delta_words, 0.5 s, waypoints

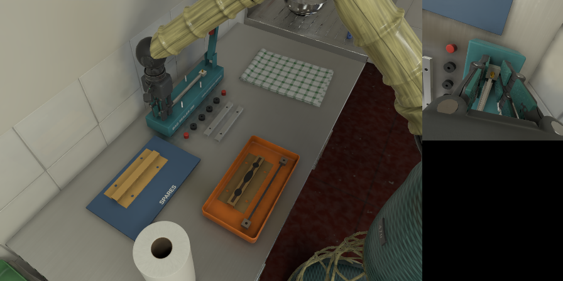R -169 756 729, 0 100 0, -85 0 52, 21. Base. Camera 832, -1 78 62, 100 1 0

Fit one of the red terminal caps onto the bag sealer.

R down 1 tipaway 0 open 15 B500500500
